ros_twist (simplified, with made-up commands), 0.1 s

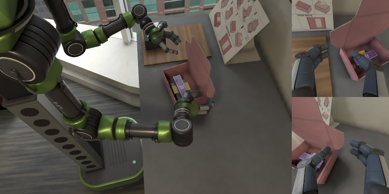R 554 -179 973, 79 45 -41, 49 -87 -1, 49, tips 0 -34 145, 12 32 147, -12 32 147. L 530 146 962, 74 -35 -57, -40 -92 4, 54, tips 0 35 146, 12 -35 147, -12 -36 147. Base. Camera 305 -640 1789, 2 55 -84, 97 -21 -11

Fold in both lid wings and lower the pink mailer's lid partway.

right_twist: {linear: {x: 0.000, y: 0.000, z: 0.000}, angular: {x: 0.00, y: 0.00, z: 0.00}}
right_gripper: {position: 0.049}
right_thumb: {thumb_x: 0.000, thumb_y: 0.000, thumb_z: 0.000}
right_index: {index_x: 0.000, index_y: 0.000, index_z: 0.000}
right_middle: {middle_x: 0.000, middle_y: 0.000, middle_z: 0.000}
left_twist: {linear: {x: 0.011, y: 0.068, z: 0.019}, angular: {x: -0.10, y: -0.40, z: -0.02}}
left_gripper: {position: 0.048}
left_thumb: {thumb_x: 0.000, thumb_y: -0.036, thumb_z: -0.010}
left_index: {index_x: 0.000, index_y: 0.012, index_z: -0.005}
left_middle: {middle_x: 0.000, middle_y: 0.021, middle_z: -0.004}
cmd_vel: {linear: {x: 0.000, y: 0.000}, angular: {z: 0.00}}
